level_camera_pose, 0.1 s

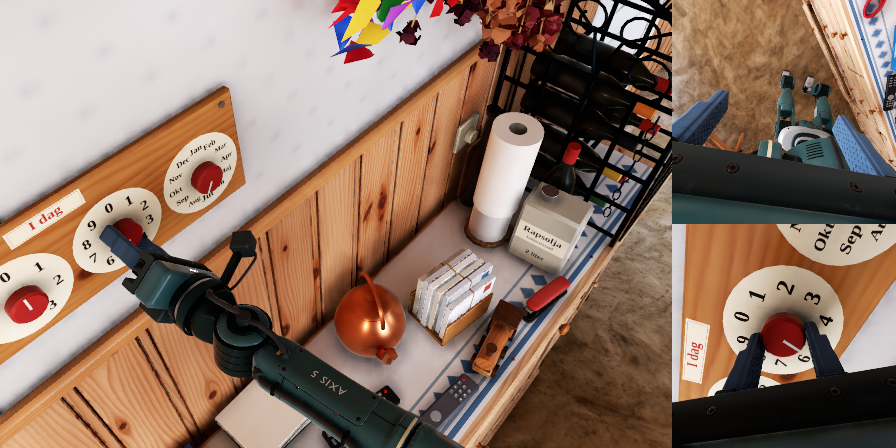R -259 572 440, -75 1 66, 37 83 42, 43. L 12 623 -284, 0 100 0, -6 0 100, 110. Camera 2058, 0 77 63, 100 0 0
R435643360425501566537583542043 L503656179500600500494500600110

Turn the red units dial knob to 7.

R436643361425501566512598512034
